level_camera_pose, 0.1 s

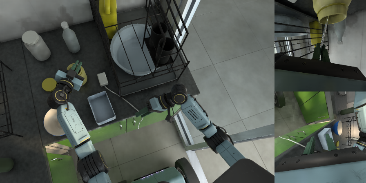R 71 932 213, -74 60 -30, -59 -80 -15, 36. L -223 866 433, 23 32 92, -89 -30 33, 5. Camera 1824, 6 94 33, 100 -6 0
R518733303426560470441420485036 L444716358523532592411470533005

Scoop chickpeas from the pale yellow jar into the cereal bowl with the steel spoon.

L445718358523532592411470533000
